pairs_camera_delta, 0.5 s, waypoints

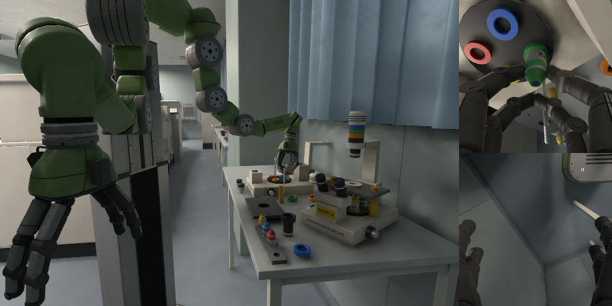R -195 137 329, 1 98 17, 38 -16 91, 126, tips 18 -74 147, 18 74 147, -18 74 147, -18 -74 147. L 267 87 1157, -18 98 -9, 79 9 -60, 18, tips 19 17 146, 18 -17 146, -18 -6 145, -18 3 145. Base. Camera 1195, -2 -99 -17

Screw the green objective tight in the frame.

R: position x=-1 y=+0 z=+0 rotation rx=+0.0 ry=+0.0 rz=+0.0 | L: position x=-1 y=-1 z=+1 rotation rx=+0.2 ry=+0.2 rz=+0.0 grip=+4 thumb thumb_x=+0 thumb_y=+3 thumb_z=+0 index index_x=+0 index_y=-2 index_z=+0 middle middle_x=+0 middle_y=-2 middle_z=+0 ring ring_x=+0 ring_y=+2 ring_z=+0 | base forward=+0 left=+0 turn_left=+0.0
